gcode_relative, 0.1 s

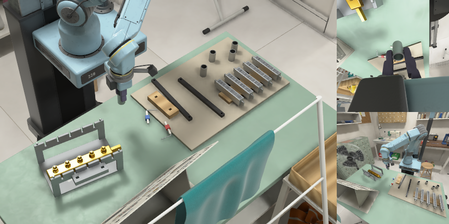R 490 -138 142, 0 0 -100, -98 21 0, 22. Camera 1408 -803 1369, -48 45 -75, 66 75 3

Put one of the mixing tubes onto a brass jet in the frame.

G91 G1 X3.3 Y-26.2 Z2.2 A0.0 B0.0 C0.0 S0.0
